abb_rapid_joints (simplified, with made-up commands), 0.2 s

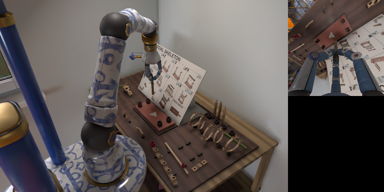R joints -27 27 5 88 -3 65 15, 487 244 250, 0 -1 -100, 96 29 0, 6, tips 0 -11 146, 10 6 146, -10 6 146. Torso joints 508. Base. Camera -136 -531 833, 48 66 -57, 78 -62 -6
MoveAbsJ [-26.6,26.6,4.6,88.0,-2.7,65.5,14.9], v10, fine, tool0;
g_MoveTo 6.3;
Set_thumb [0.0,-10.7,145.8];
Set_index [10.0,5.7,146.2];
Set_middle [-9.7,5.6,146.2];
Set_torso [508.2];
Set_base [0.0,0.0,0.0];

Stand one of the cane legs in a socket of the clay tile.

MoveAbsJ [-31.2,29.8,5.1,89.9,-3.1,60.1,21.7], v300, fine, tool0;
g_MoveTo 0.0;
Set_thumb [0.0,1.3,139.9];
Set_index [-5.3,-3.7,135.9];
Set_middle [5.4,-3.7,136.0];
